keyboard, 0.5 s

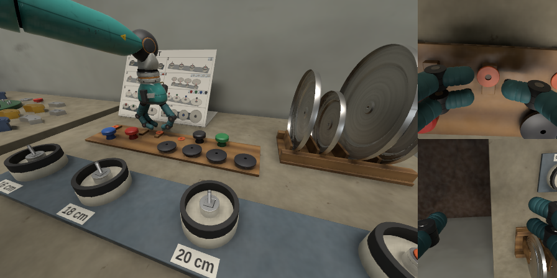R 463 -104 -32, -1 100 0, -95 -1 30, 80, tips 0 -49 145, 12 48 147, -12 48 147. L -166 212 454, 1 100 1, 95 0 -31, 23, tips 0 21 130, 12 -19 131, -12 -19 131. Base. Head 18 29. Camera 234, 0 48 88, 100 0 0

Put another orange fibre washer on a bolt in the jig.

L> f13 j1 x1
